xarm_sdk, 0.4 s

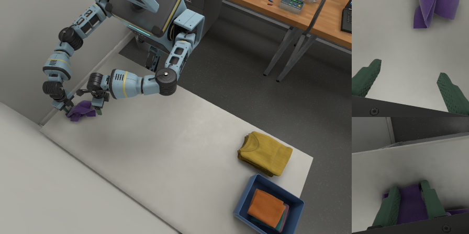R 685 -172 814, 8 0 -100, -99 -9 -8, 34. L 591 52 944, 12 -16 -98, -87 -49 -3, 89. Base. Camera 800 650 1898, -35 -22 -91, -54 84 1
right.set_servo_cartesian([685.2, -172.4, 814.2, -175.6, -0.3, -84.8])
right.set_gripper_position(263)
left.set_servo_cartesian([590.8, 51.9, 944.1, -178.3, -11.6, -61.3])
left.set_gripper_position(684)
base.move(0.0, 0.0, 0.0)

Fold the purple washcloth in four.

right.set_servo_cartesian([689.2, -172.1, 811.0, -175.6, -0.5, -84.8])
right.set_gripper_position(190)
left.set_servo_cartesian([591.5, 52.0, 943.4, -178.4, -11.6, -61.3])
base.move(0.0, -0.1, 0.0)
